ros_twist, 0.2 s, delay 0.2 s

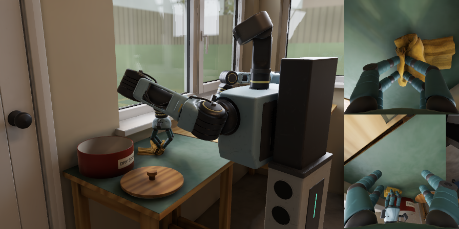R 365 -136 121, 10 36 -93, -96 29 1, 80, tips 18 -48 131, 19 48 131, -19 48 131, -19 -48 131. L 481 73 33, 0 -3 -100, 75 66 -2, 4, tips 19 11 128, 19 -9 128, -19 -10 128, -19 9 128. Base. Camera -448 830 466, 73 -64 -24, -66 -75 -1

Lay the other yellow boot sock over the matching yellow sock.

right_twist: {linear: {x: 0.000, y: 0.000, z: 0.000}, angular: {x: 0.00, y: 0.00, z: 0.00}}
right_gripper: {position: 0.081}
right_thumb: {thumb_x: 0.000, thumb_y: 0.000, thumb_z: 0.000}
right_index: {index_x: 0.000, index_y: 0.000, index_z: 0.000}
right_middle: {middle_x: 0.000, middle_y: 0.000, middle_z: 0.000}
right_ring: {ring_x: 0.000, ring_y: 0.000, ring_z: 0.000}
left_twist: {linear: {x: 0.028, y: 0.037, z: 0.077}, angular: {x: -0.46, y: 0.15, z: 0.41}}
left_gripper: {position: 0.000}
left_thumb: {thumb_x: 0.000, thumb_y: 0.000, thumb_z: 0.000}
left_index: {index_x: 0.000, index_y: 0.000, index_z: 0.000}
left_middle: {middle_x: 0.000, middle_y: 0.000, middle_z: 0.000}
left_ring: {ring_x: 0.000, ring_y: -0.006, ring_z: -0.003}
cmd_vel: {linear: {x: 0.000, y: 0.000}, angular: {z: 0.00}}
